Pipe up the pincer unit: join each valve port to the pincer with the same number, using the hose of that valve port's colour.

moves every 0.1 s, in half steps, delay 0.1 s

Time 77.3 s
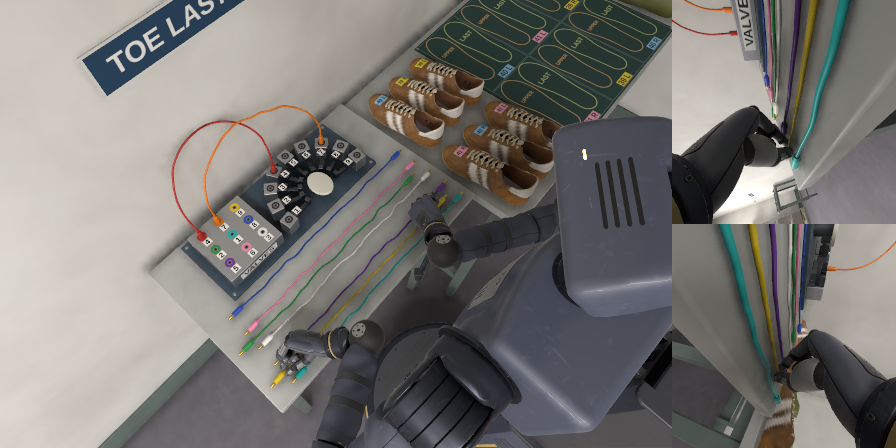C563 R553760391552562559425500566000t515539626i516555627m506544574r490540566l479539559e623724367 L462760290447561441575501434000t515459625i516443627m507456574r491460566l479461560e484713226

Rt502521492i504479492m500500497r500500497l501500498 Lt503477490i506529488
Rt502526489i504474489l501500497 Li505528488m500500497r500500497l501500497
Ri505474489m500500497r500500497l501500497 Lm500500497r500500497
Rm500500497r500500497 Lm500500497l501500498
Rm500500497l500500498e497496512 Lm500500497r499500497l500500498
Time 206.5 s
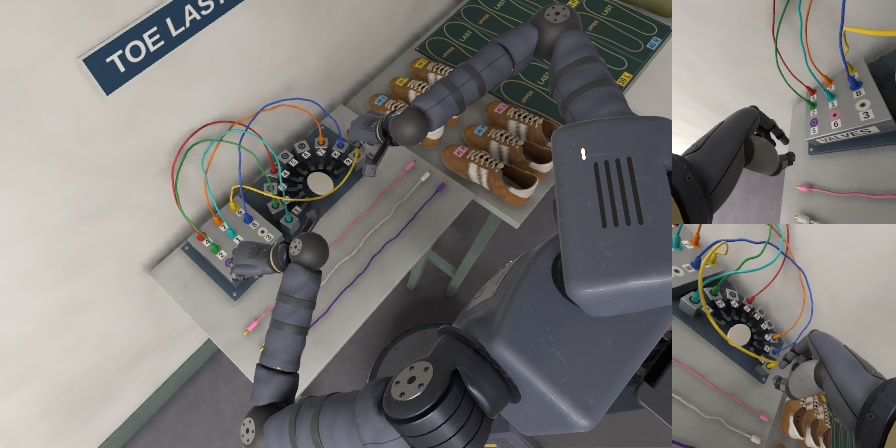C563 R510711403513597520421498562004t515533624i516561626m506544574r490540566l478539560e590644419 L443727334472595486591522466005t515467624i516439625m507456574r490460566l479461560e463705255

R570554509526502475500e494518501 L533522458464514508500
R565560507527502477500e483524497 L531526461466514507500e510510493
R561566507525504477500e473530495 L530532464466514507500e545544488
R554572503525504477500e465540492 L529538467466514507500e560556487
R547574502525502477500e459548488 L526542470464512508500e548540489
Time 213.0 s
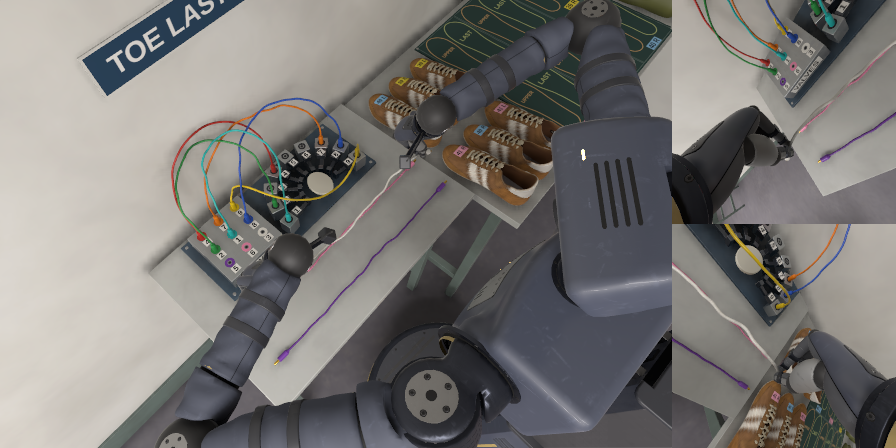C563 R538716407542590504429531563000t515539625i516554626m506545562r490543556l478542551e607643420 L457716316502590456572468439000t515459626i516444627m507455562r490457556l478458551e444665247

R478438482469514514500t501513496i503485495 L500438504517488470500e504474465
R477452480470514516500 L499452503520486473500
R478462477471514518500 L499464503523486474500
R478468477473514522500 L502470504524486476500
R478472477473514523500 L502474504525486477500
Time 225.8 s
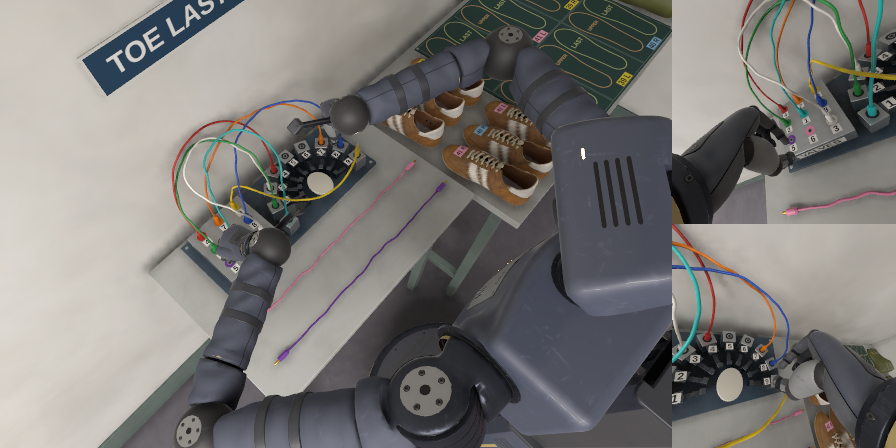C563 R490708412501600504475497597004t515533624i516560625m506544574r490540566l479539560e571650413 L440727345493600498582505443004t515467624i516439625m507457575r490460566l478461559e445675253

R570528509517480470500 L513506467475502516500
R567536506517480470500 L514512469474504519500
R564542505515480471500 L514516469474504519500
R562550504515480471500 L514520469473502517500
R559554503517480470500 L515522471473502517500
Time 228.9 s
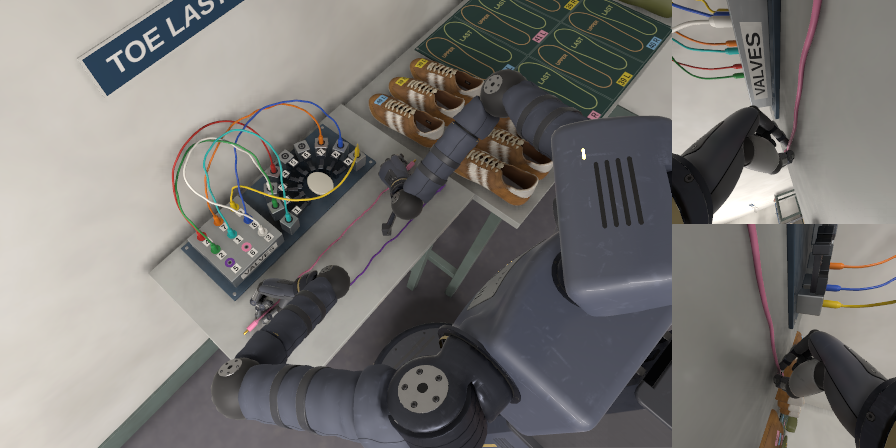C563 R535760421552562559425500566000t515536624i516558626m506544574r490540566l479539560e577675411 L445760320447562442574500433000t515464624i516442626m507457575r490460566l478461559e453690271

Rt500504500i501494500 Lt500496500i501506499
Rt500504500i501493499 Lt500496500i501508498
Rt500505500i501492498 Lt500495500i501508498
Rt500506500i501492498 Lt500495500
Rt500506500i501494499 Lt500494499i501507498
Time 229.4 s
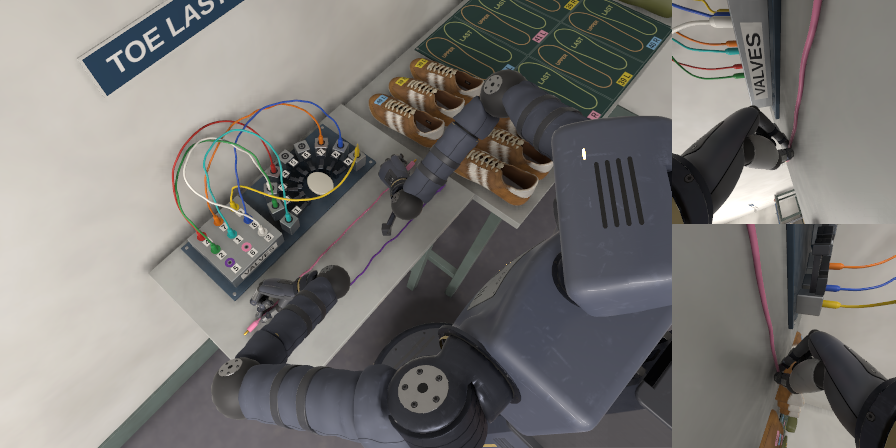C563 R535760421552562559425500566000t515540625i516556627m506544574r490540566l479539560e577675411 L445760320447562442574501433000t515461625i516445627m507457575r490460566l478461559e453690271

Rt501509497i502487496m500500499r500500499l500500499 L499502498t501486495i503516495m500500498r500500498l501500499
Rt502517493i504478492m500500497r500500497l500500497 Lt502479491i504524490m500500497r500500497l501500497
Rt502524489i505471488l501500497 Lt502476489i505527488m500500497
Ri505473488m500500497r500500497 Lm500500497r500500497l501500497
Rt502525489m500500497r500500497l501501497 Lt502476490m500500497r500500497
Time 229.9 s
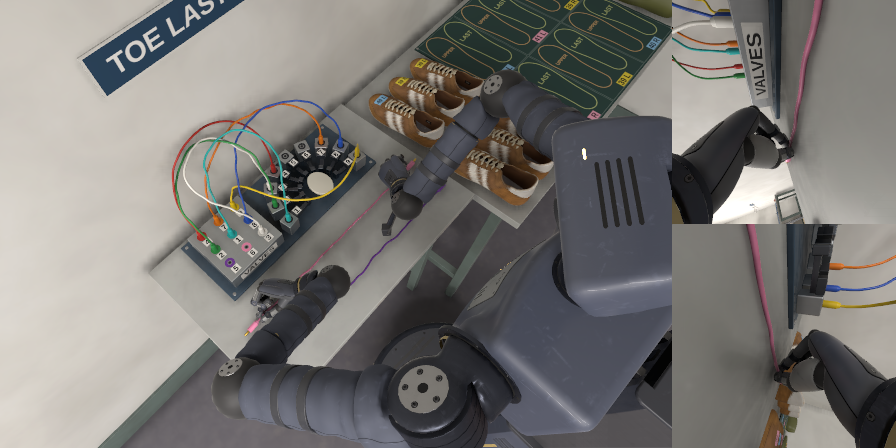C563 R535760421552562559425500566000t515540625i516555626m506544571r490540563l479539557e576675411 L445760320447562442574501433000t515460625i516445627m507457572r490460563l479460557e453690271

Rm500500497 Lm500500497l500500498
Rm500500497r500500497l500500498 Lm500500497r500500497l500500498
Rm500500497r500500497l500500498 Lm500500497l500500498
R502496499496500500500m500500497l500500498 L501494497501500497500m500500497r500499497l500499498
R506468495483500501500m500500497r499501498l500501498 L506468495506500484500m500500497l500499498
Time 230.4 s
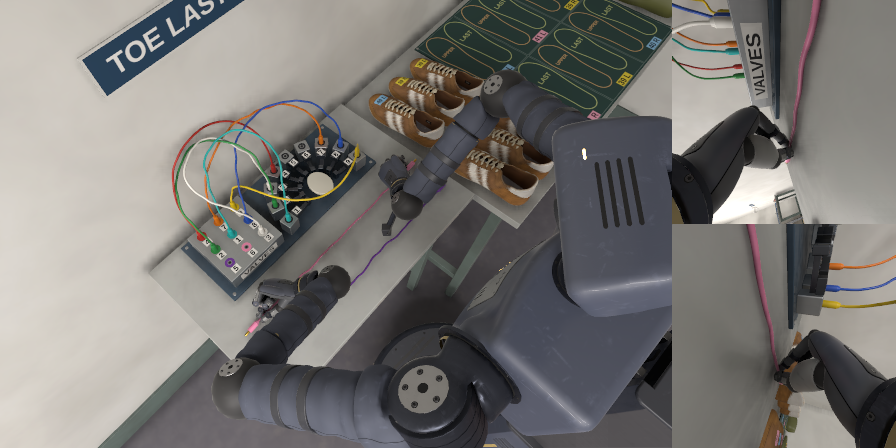C563 R535760420552562559425500566000t515540625i516555627m506544567r491540559l479540553e576675411 L445760320447562442574500433000t515460625i516445627m507457567r490460559l479460553e453690271

R510438489471502505500m500500497 L512438492509498472500t502479492i504523491m500500497r500499498
R518424478464502508500t502522491i505475489m500501498r500501499l500501499 L523424483511498466500t502481493i504521492m500499498r500499498l500499499
R525422468464504508500t501520492i504477491r500501499l500501499e571436529 L534420478512498464500t501483494i503519493l500499499e476448445
R521418470464506508500t502522491i505475489m500501499e567436521 L533418480512496464500t502480493i504521492m500499499r500499499
R513414476464506508500t502524490i505472488r500501499l500501499e567438515 L525414488511494466500t502478492i504523491r499498499
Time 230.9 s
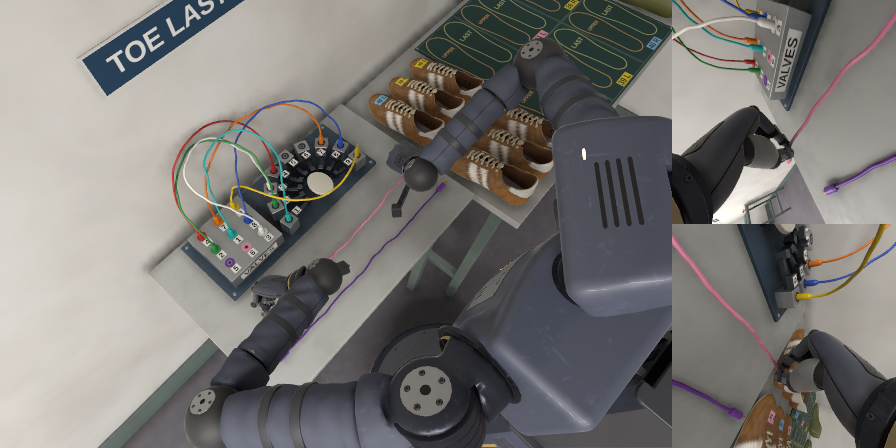C563 R539743414549579538426515566000t515540625i516555627m506545563r490541557l478541551e590662418 L451743316467579448573486433000t515460625i516446626m507456563r490459556l478459551e447680259

R506408480464506508500r500501499 L520410495511492466500t502476490i505525489
R500404482466508507500 L516402501510492464500t502475490i505526489
R495402485466510507500r499501499 L514400507511490466500
R491406485465510510500 L511406508513490467500
R487416486466510512500 L509418509515488466500
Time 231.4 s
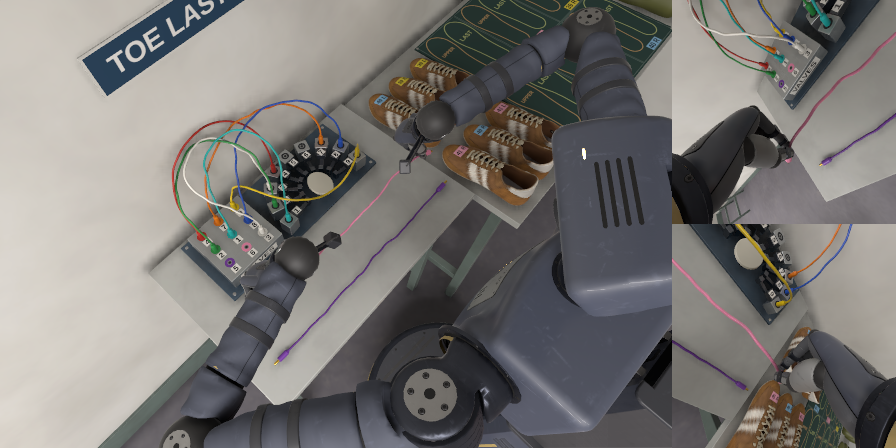C563 R539718408543590507429530563000t516540625i517555627m506545563r490542556l478542551e607648420 L458718316497590456571471436000t515460625i516446626m507455563r489457556l478458551e444668248

R487428486468512513500e529472495 L506428508516488468500
R486444484469514514500t501522491i504476490 L506444508517488470500t502478491i504523490
R485458483470514516500t501515495i503482494r500501500 L508458507520486473500t501485494i503517494
R486466484472514520500t500513496i502485495 L509466509523486474500t501487496i503515495
R484470485474514521500 L509470509524486476500i502515495
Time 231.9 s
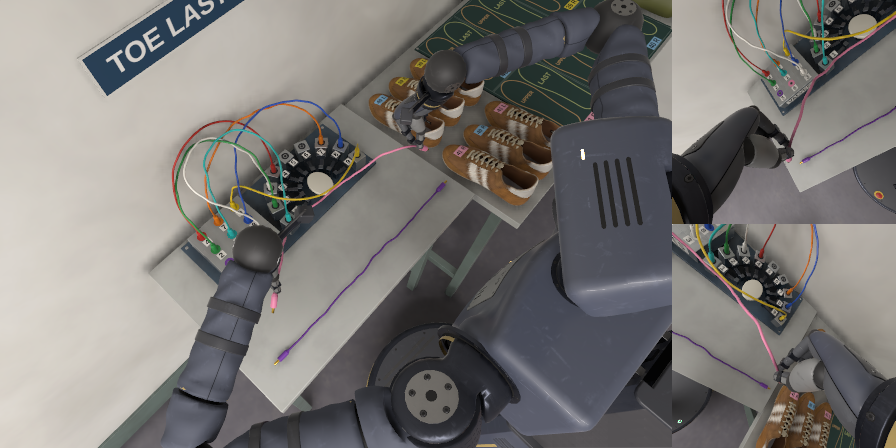C563 R535702402529592476431538561000t517540625i518555627m506545563r490543556l478542551e616642419 L461702319527593474569462438000t516460625i517445627m507455563r489457556l478458551e444661240

R483474483475514523500 L509474509525486477500
R485478483475514523500 L508478512525486477500
R485482483475514523500 L508482512527486477500
R483486483476514524500 L510486513527486478500
R483488483477514526500 L510488513527486478500
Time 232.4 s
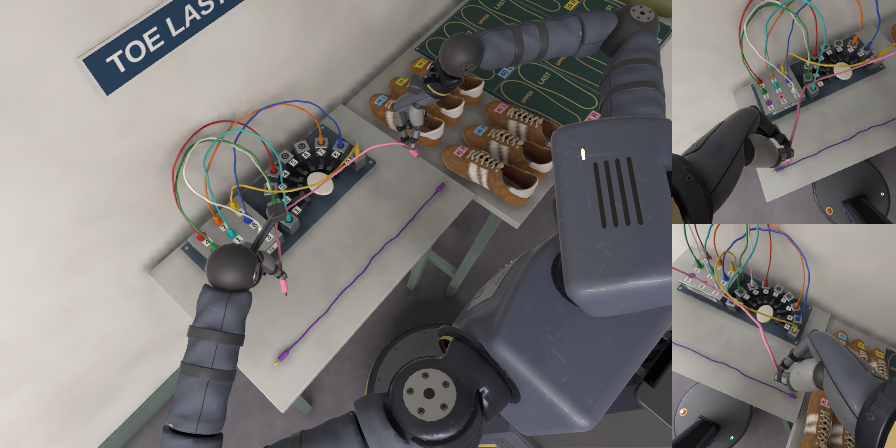C563 R529696397505588452431538562000t515540625i516555627m506545563r490543556l478542551e624645418 L464696324549587501569462438000t515460625i516445627m507455563r489457556l478458551e448660229

R486492484477514526500 L510490513527486478500
R487496486477514526500 L510494513528486480500
R485498487478512524500 L510498513525488484500
R491498491487506515500 L506500508515492491500
hold
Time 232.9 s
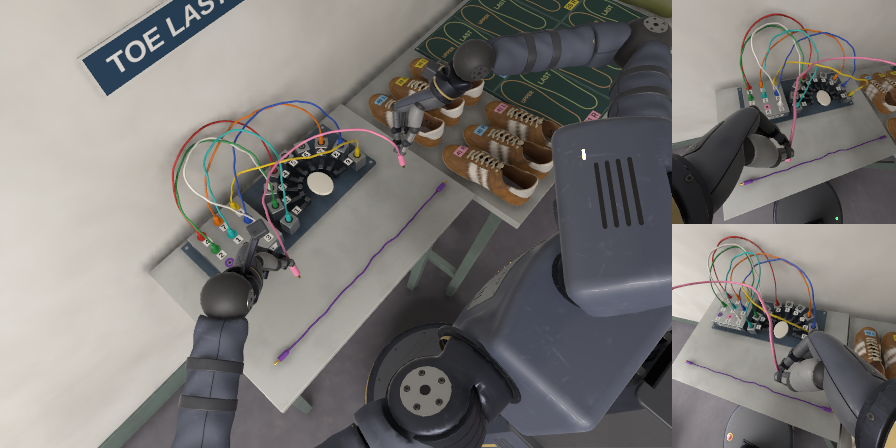C563 R525694392480574436430535563000t515540625i516555627m506545563r490543556l478542551e632650416 L467693328561575527570465437000t515460625i516445627m507455563r489457556l478458551e452658219

hold
hold
hold
hold
R500500500
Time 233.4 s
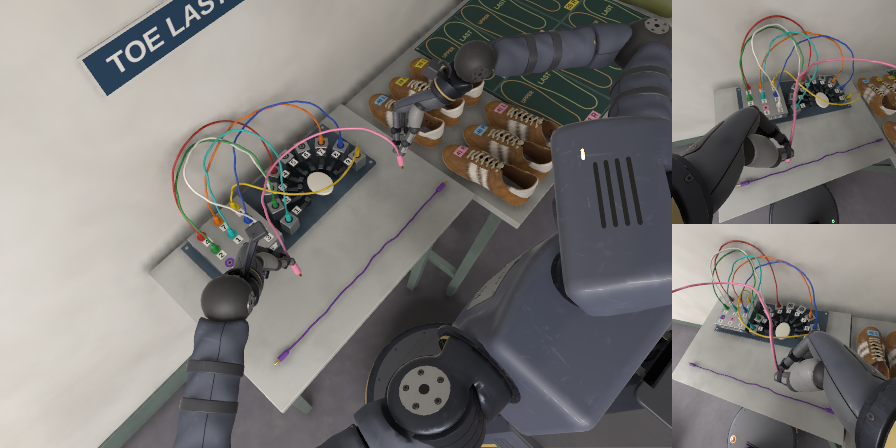C563 R524694392479574436430534562000t515540625i516555627m506545563r490543556l478542551e633650416 L467694328561574528570466437000t515460625i516445627m507455563r489457556l478458551e453658218

hold
hold
hold
hold
hold
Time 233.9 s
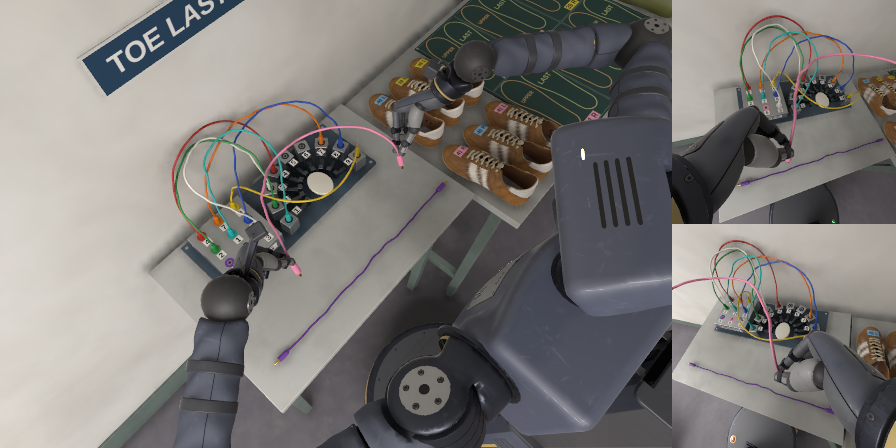C563 R524694392479574436430534563000t515540625i516555627m506545563r490543556l478542551e633650416 L467694328561574528570466438000t515460625i516445627m507455563r489457556l478458551e453658218

hold
hold
hold
hold
hold
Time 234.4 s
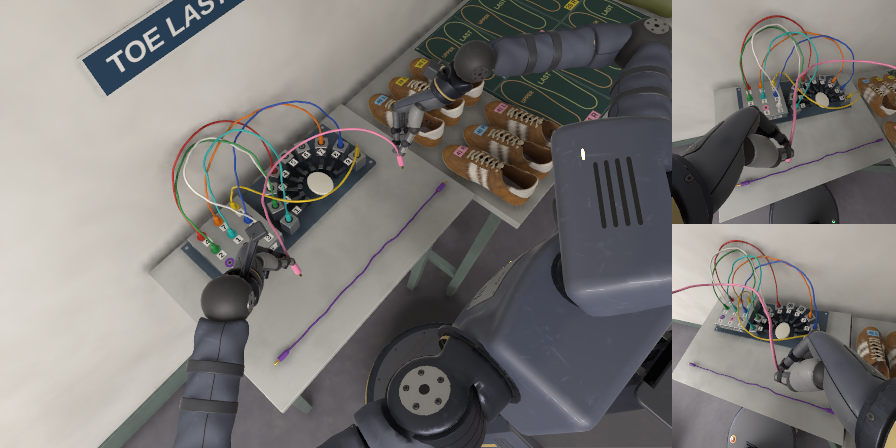C563 R524694392479574436430534562000t515540625i516555627m506545563r490543556l478542551e633650416 L467694328561574528570466438000t515460625i516445627m507455563r489457556l478458551e453658218

hold
hold
hold
hold
hold
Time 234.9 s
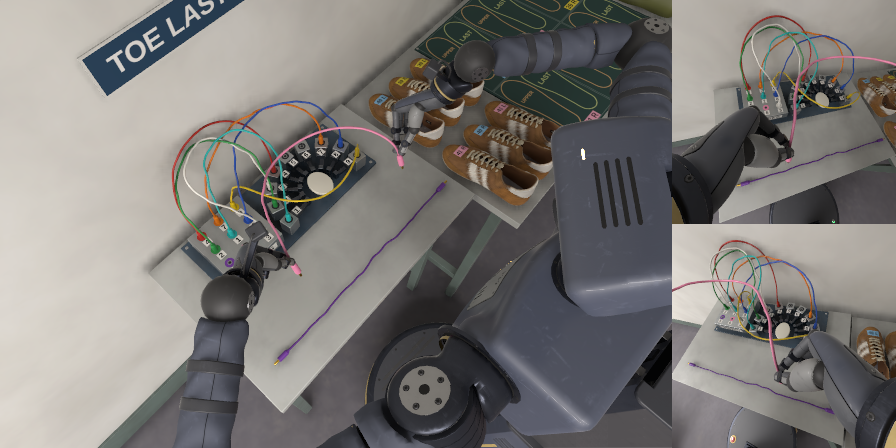C563 R524694392479574436430534562000t515540625i516555627m506545563r490543556l478542551e633650416 L467694328561574528570466438000t515460625i516445627m507455563r489457556l478458551e453658218

hold
hold
hold
hold
hold
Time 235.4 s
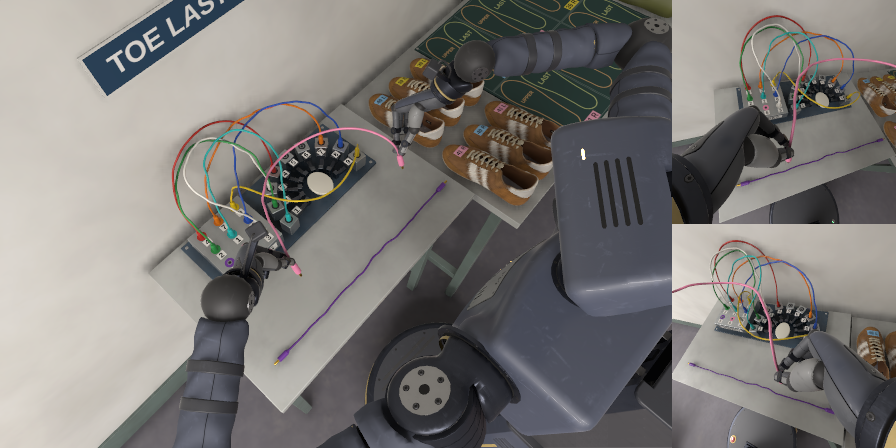C563 R524694392479574436430534563000t515540625i516555627m506545563r490543556l478542551e633650416 L467694328561574528570466438000t515460625i516445627m507455563r489457556l478458551e453658218

hold
hold
hold
hold
hold
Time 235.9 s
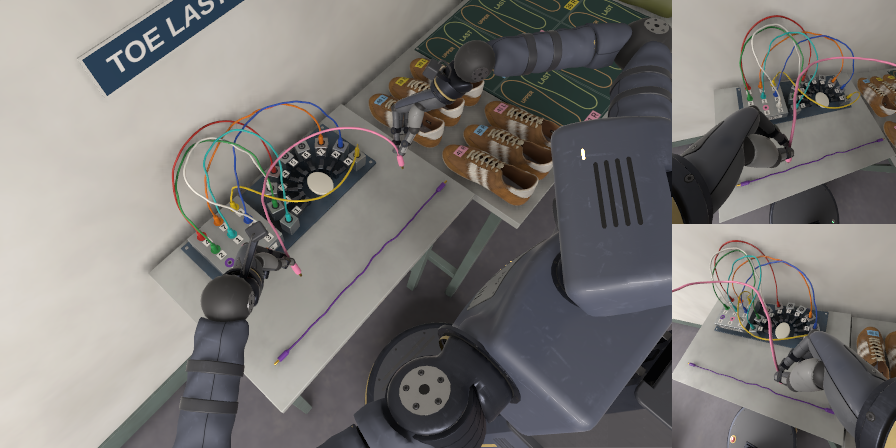C563 R524694392479574436430534563000t515540625i516555627m506545563r490543556l478542551e633650416 L467694328561574528570466438000t515460625i516445627m507455563r489457556l478458551e453658218

hold
R497500504 L496500502500498500500
R474502521503502505500e483496506 L485502511503488507500
R450504539507502510500e467496513 L473504523507476514500
R434508548508502512500 L466508531508470518500e492502515
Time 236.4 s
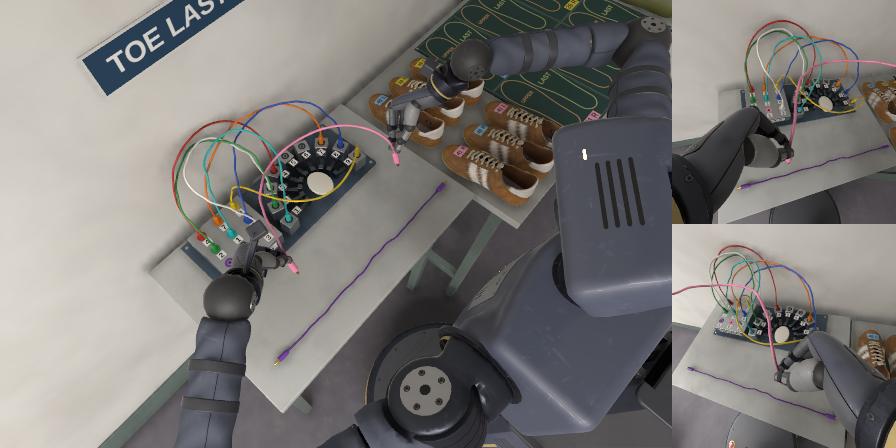C563 R521694395477574437429531563000t515540625i516555627m506545562r490543556l478542551e631650416 L465694330557576533575469442000t515460625i516445627m507455563r489457556l478458551e453658219

R430512553508504512500t501514495i503483494 L462512533508470518500e490510522
R432518552508504512500 L463514535508472518500e489518527
R433522551508502512500t501516494i503481493 L464520532508474516500t501486495i503516495
R435530550507502510500t502518493i504479492 L464526532508476516500t501484494i503518493
R435536550507502510500t502520492i505476491 L466536531505480515500t500487495i501515495
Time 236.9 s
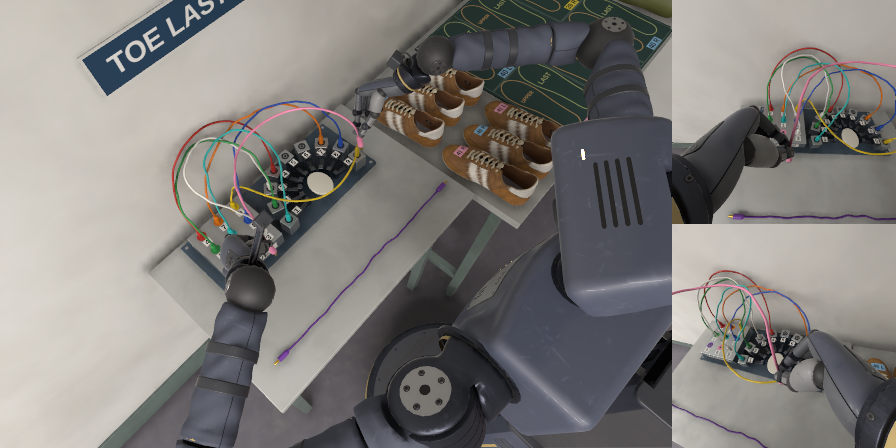C563 R500699411467576443428519567000t515540625i516555627m506545562r490543556l478542551e614654420 L453699341531580552592488464000t517460625i518445627m507455563r489457556l478458551e449663226

R438546547504502509500t502522491i505474489 L468548530503482512500t500486495i501516494
R443554544503504507500t502525489i505473488 L467554529504484509500t500487496i502515495
R443556544505504506500 L469554528504488509500
R443552544505502506500 L469552528504488509500
R442550545503502505500 L468550530503488507500
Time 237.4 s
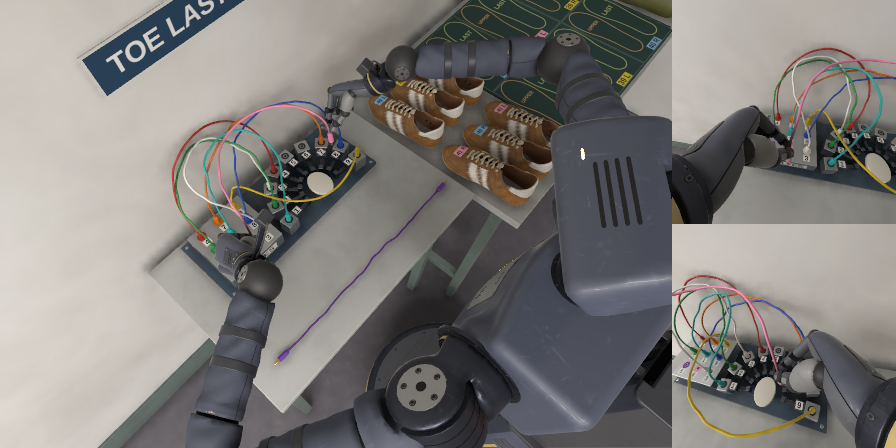C563 R485712422462576447428512568000t516540625i516555627m506545562r490543556l478542551e602661420 L444712348517580557597497475000t515460625i516445627m507455563r489457556l478458551e449671233

R438548547503502505500 L466548531503490507500
R438550547504502505500e423536476 L466548531503490507500
R443554544504502505500 L469552528503488505500t501486495i503516494
R452560538 L473560523503490505500t500487495i502515495
R463566529504502503500 L480562518t500485495i502518494e509530524
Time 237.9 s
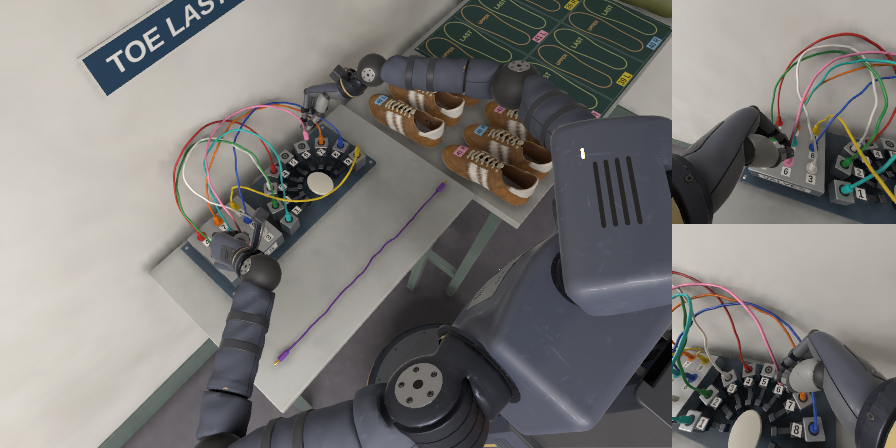C563 R469726434458575449428507569000t516540625i516555627m506545562r490543556l478542551e582672414 L435726356507579560599503485000t516460625i518444627m507455563r489457556l478458551e450682242

R478544515 L489540510501498502500t500486495i501517494e504514514
R494516505 L496512502501498502500t501484494i503518493
R501500502500500500500t501521491i504476490 Lt501486495i503515495
Rt501515495i503482494 Li502514495
Rt500513496i502485495 Lt500486495
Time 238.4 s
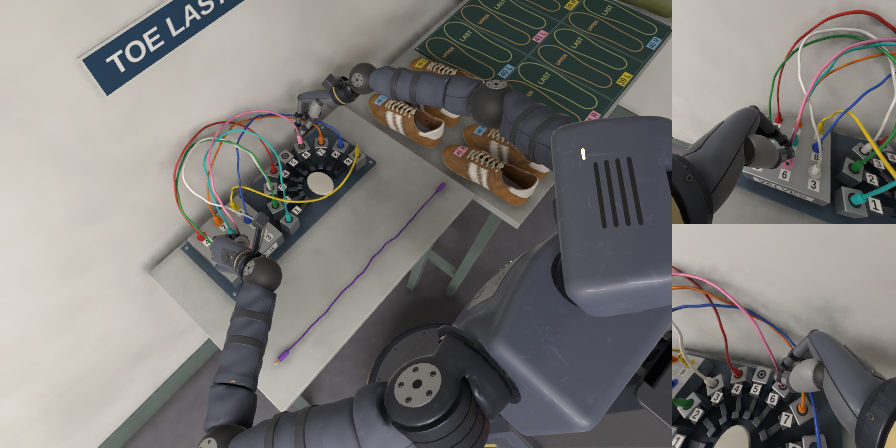C563 R465733437458575449428506569000t516540625i516555627m506545562r490543556l478542551e571678407 L433733358504579561599505487000t516461625i518446626m507455563r489457556l478458551e451686246

hold
hold
hold
R503500501 L497500499
R503504501 L496502500
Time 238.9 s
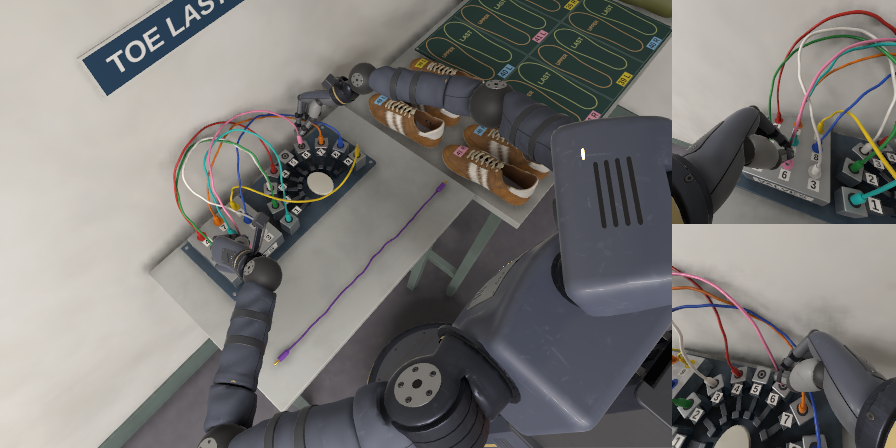C563 R465733437458575449428506569000t515540625i516555626m506545562r490543556l478542551e571678407 L433733358505579561599504487000t515461625i516447626m507455563r489457556l478458551e451686246

R503508501 L496506500
R500510500 L499508498
R500508500501500502500 L502508499501500502500
R503508496502500504500 L504506498500500504500
R505508496505500506500 L506506499501500506500
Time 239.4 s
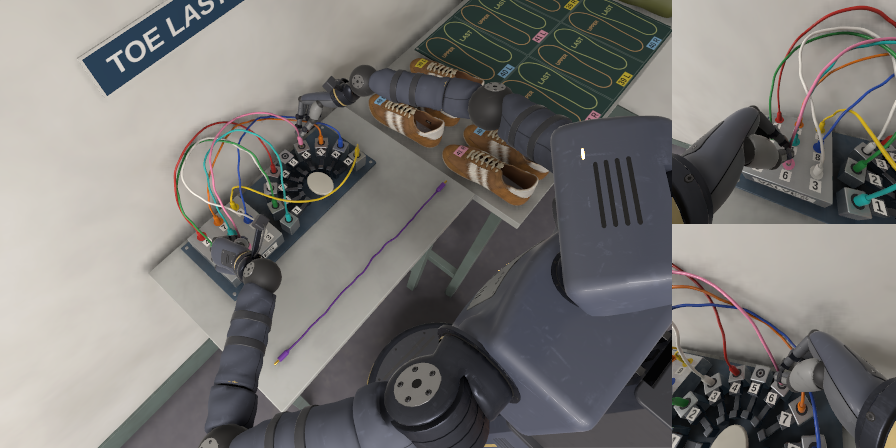C563 R465735437457575450428505569000t515540625i516555626m506545562r490543556l478542551e571680407 L432734358504579561599505487000t515461625i516447626m507455563r489457556l478458551e451686245

R505508497508500507500 L506508499502500508500
Rt501514495i503483494 Lt501485495i503514495
R502506499t501516494i503481493 Lt501482494i503516494
R500506500500500500500t502518493i504479492 Lt501480493i503519493
Rt501520492i504477491 Lt501478492i503521492
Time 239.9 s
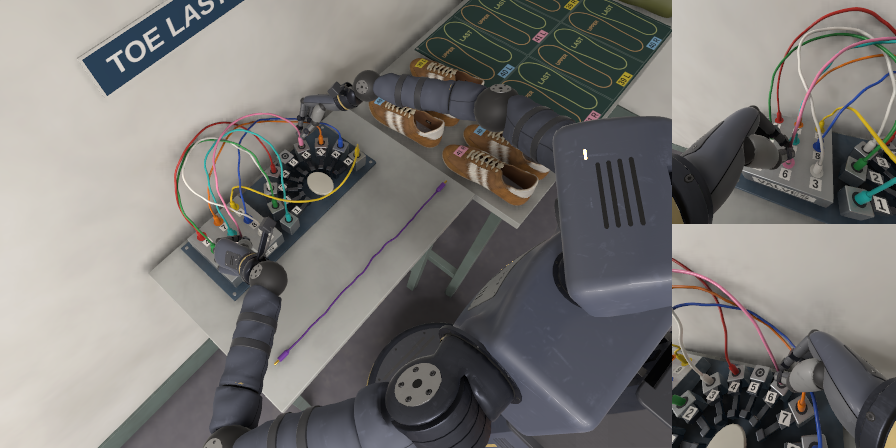C563 R466736437454575453428500569000t515540625i516555627m506545563r490543556l478542551e574682407 L433735358500578562599510487000t516461625i518447626m507455563r489457556l478458551e452688245

R502504499t502523491i505475490 Lt501476490i503523490
Rt502524490i505473489 Lt502475489i504525489
Rt502525489 Lt502474490
hold
hold
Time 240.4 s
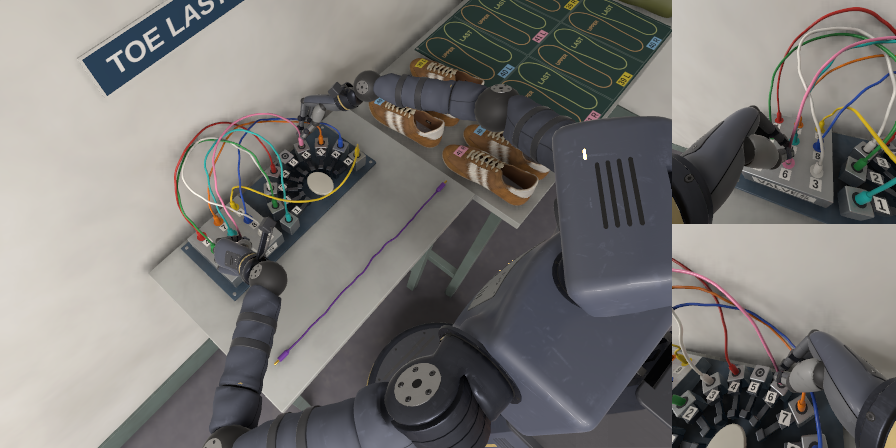C563 R466736437454575453428499569000t516539625i516554626m506545563r490543556l478542551e575682407 L433735358500578562599510487000t516460625i517446626m507455563r489457556l478458551e452688245

hold
R499508498508500489500 L501510502486498502500
R496512495519500480500 L500516504473496504500
R494518496523500478500 L501520506467496504500
R495522498521500479500 L501520506469498504500
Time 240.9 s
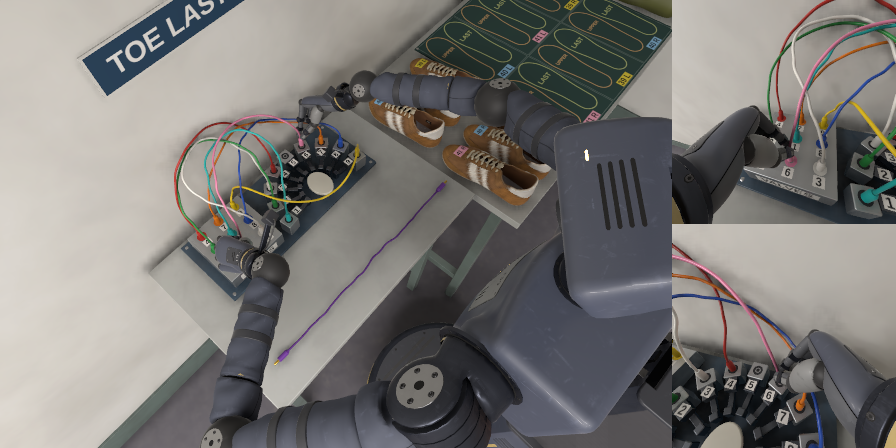C563 R466736437460583460428499569000t516539625i516554626m506545563r490543556l478542551e574678408 L433736358498585553599511488000t516460625i517445627m507455563r489457556l478458551e451688249

R497518499513500485500 L500520504478500501500
R501518502505500491500 L498518501
hold
hold
R499526503 L499526503
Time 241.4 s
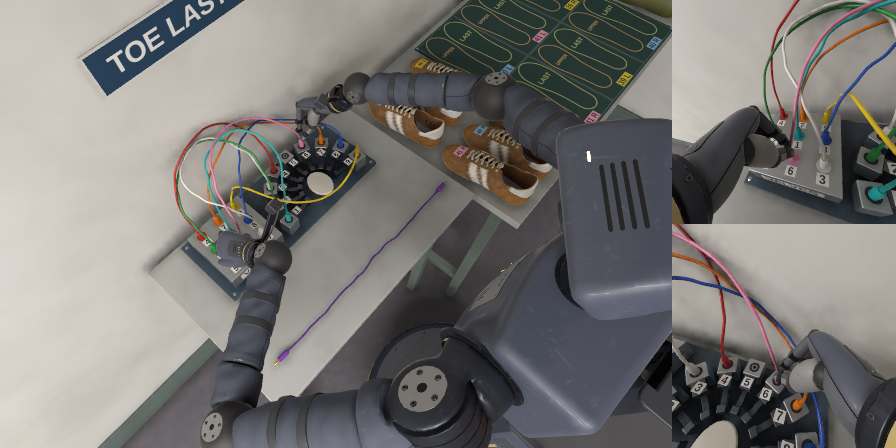C563 R466737436466588467428499569000t516539625i516554626m506545563r490543556l478542551e571674409 L433737358496590543598511487000t516460625i517445627m507455563r489457556l478458551e451688255

R497534504 L500536504
R497544504 L502544504
R499552503500500496500 L500552500e505512506
R499554503 L498552501e505510506
R501558502t501521492i504479491 L497558499494498496500e507514506
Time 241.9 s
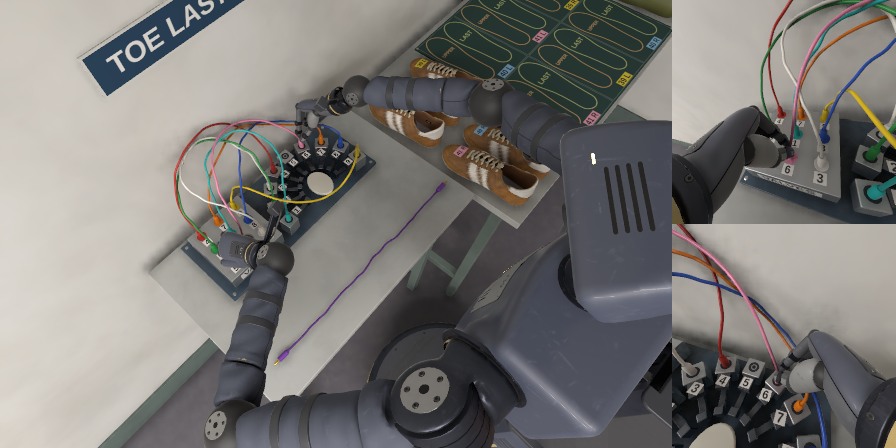C563 R465739437465588467428498570000t516539625i517554626m506545562r490543556l478542551e569676407 L434739359495590544598512487000t516460625i517445627m507455563r489457556l478458551e451689256

Rt500515495i502484494m500500502r500499501l500499501
R499554503t500511497i502488496m500499503r500499503l501499503 L495550498t500481492i502521491
R499530503m500499504r500499504e504494505 L494526496t499487495i501515494m500500502r500500501l501500501
R501508502m500499504r500499503l501499503e511478515 L494502496t499490497i500512496m500500503r500501503l501501502
R501506502r500499502 L492500497m500501504r500501504l501501503
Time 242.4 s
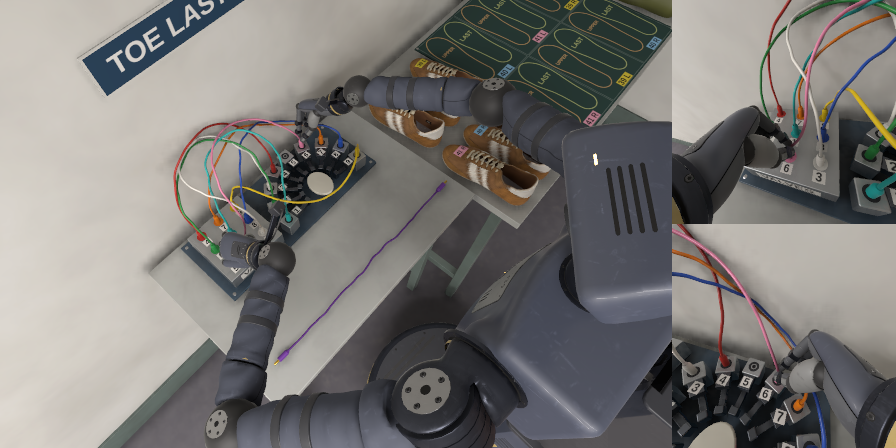C563 R465739437466588467428498570000t516540625i516555627m506544566r490542559l479541553e569676407 L434739359495590544599512487000t517459625i518444627m507455564r490457556l478458551e451689256

Rt500512496i502486495m500500502 L496506495t500489496i502515495m500501503r500501503
R502508499t500513496i502485495 Lt500487496i502515495
Rt500514495i502484494 Lt500486495i502516494
Rt501515495i503482494m500500499r500500499 L497512499t500485495i501518494
Rt501517494i503482493l500500499 Lt499484494i501519493r500500499
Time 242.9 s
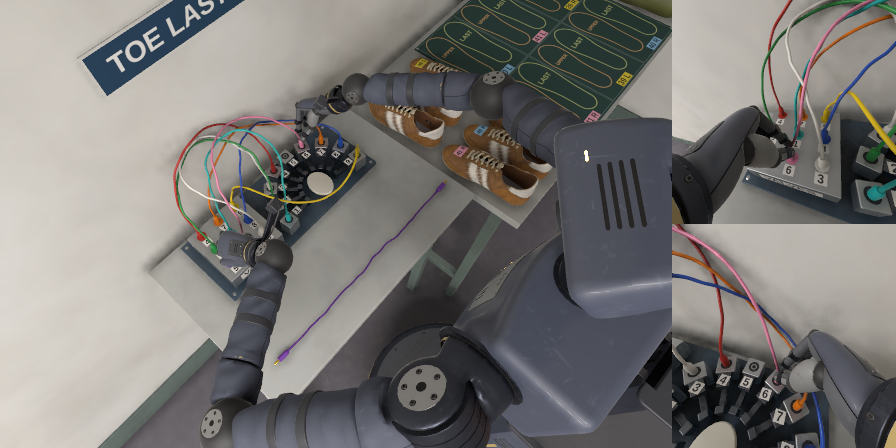C563 R465738437467588467428499570000t515540625i516555626m506544568r490541560l479540555e570674409 L433738359496590542599511487000t517460625i518445627m507456567r490458560l479459554e451688255

Ri503480493m500500498l500501499 Lt500483493i502520492m500499499
Rt501519493i504479492r500501499 Lt502481493i504521492l500500499
Rt500520493i502478491m500501498r500501499l500501499 Lt502480492m500499498r500500499
Rt498521492i498478491r500501498 Lt501479492i504523491r500499498
Rt502521492i504476490l500500499 Lt502478491i505524490l500499499
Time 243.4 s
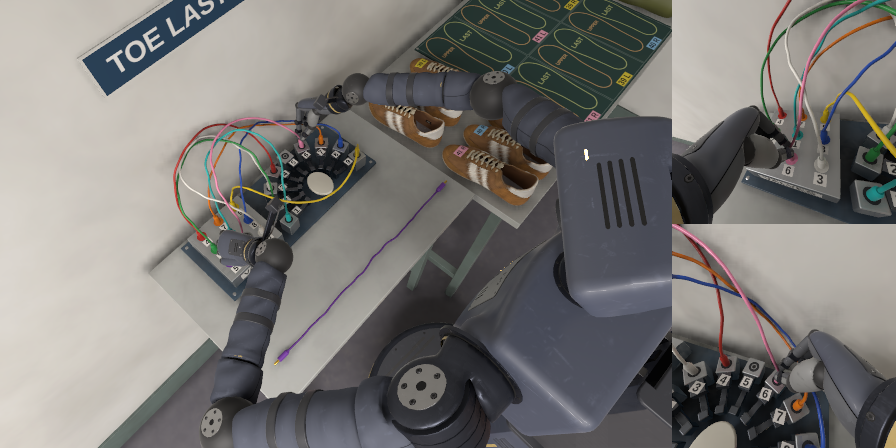C563 R465738437467588466428499569000t514541625i516555626m506544566r490542559l478541553e570674409 L433738359496590543599511487000t515460625i516446626m507455566r490458559l478459553e451688256

Rt503522491i505475489m500500499 Lt502476491i505524490m500500499
Rt503523490i505474489m500500498r500500499l501500499 Lt502475490i505525489m500500498r500500499l500499499
Rt503524490r500501498 Li505526489
Rl500501499 Lr500499499l500500499
Lr500499499
Rm500500499
R501506502t503521492i504477491m500500501r500499501 L498506496t502479491i504522491m500500501l501500500
R502498504t502509496i502490496m500499505r500498503l501498503 L498498496t501491496i502510496m500501505r500500503l501500501
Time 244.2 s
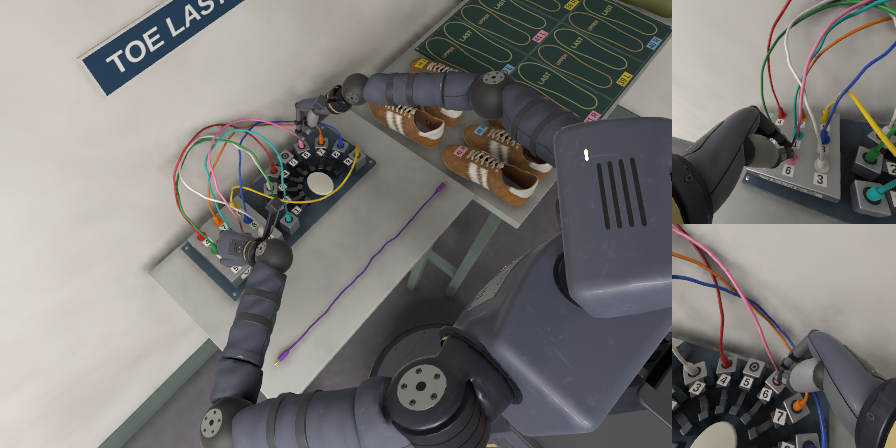C563 R465738437467588467428499569000t515540625i516554626m506545563r490543556l478542551e570673409 L433737359496590542599510487000t515460625i516446626m507455563r490457556l478458551e451687256

R502494504t501496499i500503499m500499509r500499505l501498506 L497494495t500503499i500497499m500501509r500501505l501501505
R503492505t500492500i499506499m500501507r500498508l501498507 L499494494t499507499i499494499m499499507r500502506l501502507
R511464510502500499500t500491500i498507499m500500507 L501486484498502501500t499508500i499493499m499500506
R525426515505500496500t500494500m500500504 L508476470495502503500t499505500i499495500r500500502l500501504
R536406516513500490500t500498500i499502500r500500502l500500501 L514470460486504507500m500501501r500500502
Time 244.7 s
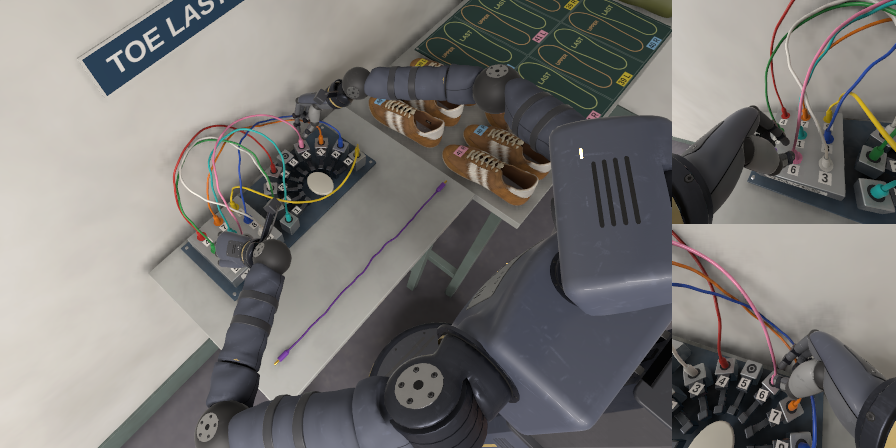C563 R467733438468589467428500569004t515533624i516560625m506544574r490540565l479539559e572671410 L433735356496591541599510486004t515467624i516440625m506456573r490459563l479460558e450686254

R547406516522498481500t500501500e542412529 L520472453474510510500m500501500r500500502
R557418513526498475500m500500499 L524476451468512511500t500499500
R566432509527500472500 L527478450466512512500r500501501
R573448501527500472500 L533482447466512512500r500501501e492478497
R582460495528498474500 L537486447464512512500e491480500
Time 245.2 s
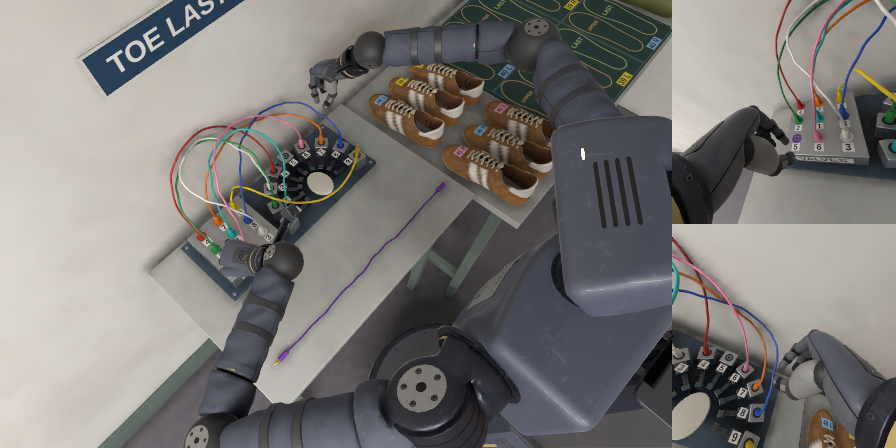C563 R485710443489599490428499569005t515533624i515561625m506544574r490540566l479539559e586647418 L440728341489598514595515473004t515467624i516439625m506457574r490459565l478461560e447679249

R588474485528498474500 L539492446465512514500
R593488477527498472500 L541496446467512513500
R595502467527500472500e547470502 L542502447466512512500
R595514458527500472500e545476501 L543508449466510512500
R594524450525498473500e533488500 L540512453466510512500
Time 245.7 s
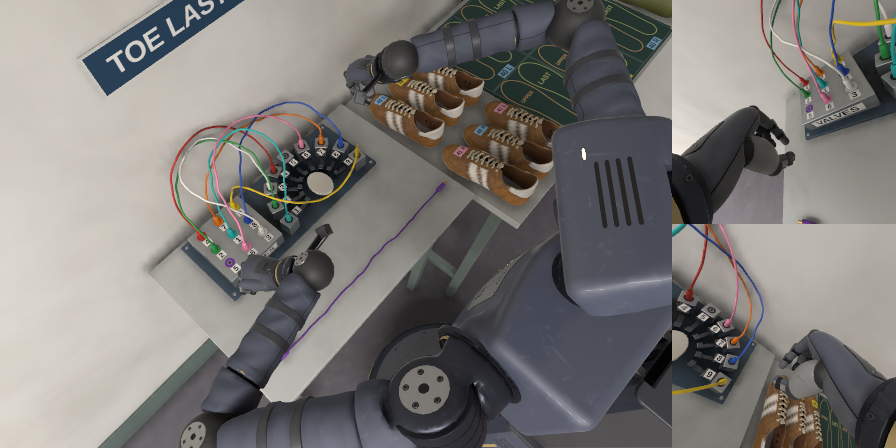C563 R508707438510599514427498569005t515533624i515561625m506544574r490540566l479539559e598639419 L450727326478597487590515459004t515467624i516439625m506457574r490460566l478461560e447678250

R589534445523498474500e522498501 L540516457468510513500
R577538447520500477500e507504501 L534518464472510511500
R561536452518500481500e496508502 L529518473477508507500e497496528
R552536456516498482500e487512501 L526518479480508505500e481454553
R554546450518498481500e476518500 L523522478479508507500e475420583
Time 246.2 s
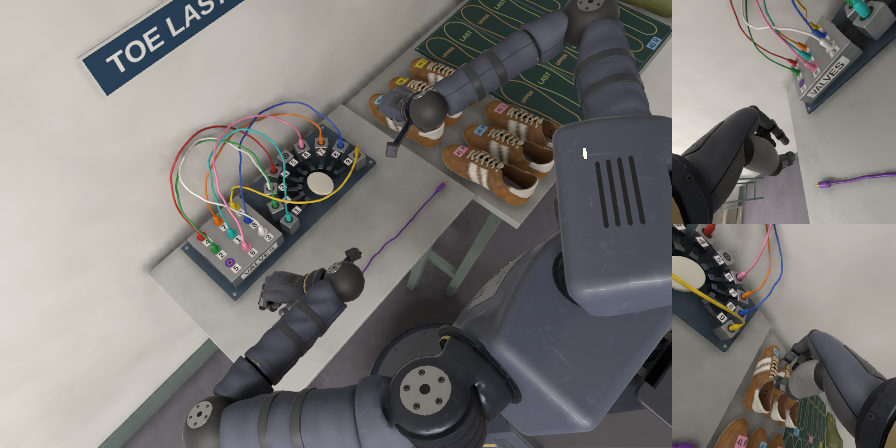C563 R529714425529590533426499568005t515533624i515561625m506544574r490540566l479539559e603638420 L459731316467588466584512448004t515467624i516439625m506457574r490460566l478461560e447680255

R560556443519500480500e461528501 L523528474476508509500e486420602
R562566438521500479500e442542498 L524534471472508511500e501444606
R556574436523500478500e426558493 L523540474469508510500e514472601
R546580439522500476500e414574485 L518546478469508510500e525492596
R536588441522500476500e410590473 L517552483471508509500e531512585
